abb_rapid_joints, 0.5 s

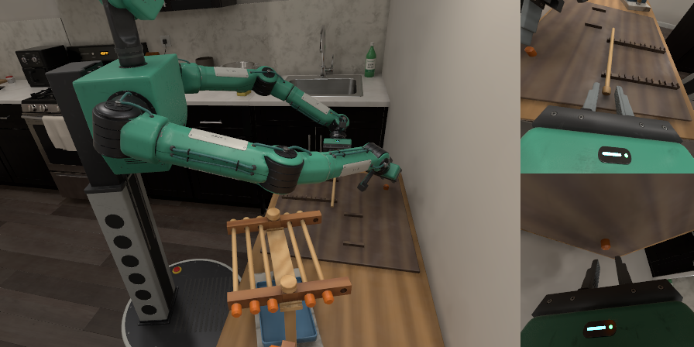R joints 73 9 -89 44 91 -32 -16, 860 11 880, 50 50 -71, -70 71 1, 30. L joints 80 24 -121 46 -7 71 -116, 701 146 864, -22 -82 -53, -97 26 0, 30. Torso joints 680. Base. Camera 427 -956 1504, -3 86 -51, 100 -2 -8
T_ROB_R: MoveAbsJ [72.7,8.6,-89.2,43.5,91.1,-32.4,-15.8], vmax, fine, tool0;
T_ROB_R: g_MoveTo 29.8;
T_ROB_L: MoveAbsJ [80.0,24.5,-121.4,46.1,-6.9,71.2,-116.1], vmax, fine, tool0;
T_ROB_L: g_MoveTo 29.7;
Set_torso [680.3];
Set_base [0.0,0.0,0.0];

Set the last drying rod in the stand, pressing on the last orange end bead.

T_ROB_R: MoveAbsJ [69.7,6.3,-87.6,38.9,91.6,-31.0,-20.3], vmax, fine, tool0;
T_ROB_L: MoveAbsJ [78.1,23.5,-120.8,43.9,-7.1,71.5,-117.1], vmax, fine, tool0;
Set_base [-0.2,0.0,0.0];
